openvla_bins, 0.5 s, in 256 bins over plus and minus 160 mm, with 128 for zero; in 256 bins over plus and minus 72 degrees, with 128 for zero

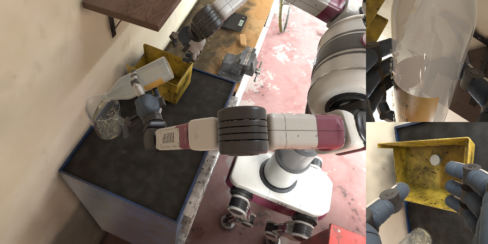R -5 -270 1053, -33 11 94, 80 56 22, 42, tips 0 -30 145, 23 29 146, 0 29 147, -23 29 147. L -140 -133 945, -30 -80 52, -37 -40 -84, 67, tips 0 43 145, 23 -41 146, 0 -42 147, -23 -43 147. Camera 957, 5 -56 -83

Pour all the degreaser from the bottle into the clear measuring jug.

128 128 128 128 128 128 84 128 128 128 128 128 128 128 128 128 128 128 128 120 125 117 132 139 121 107 128 128 128 128 128 128 128 128 128 128 128 128
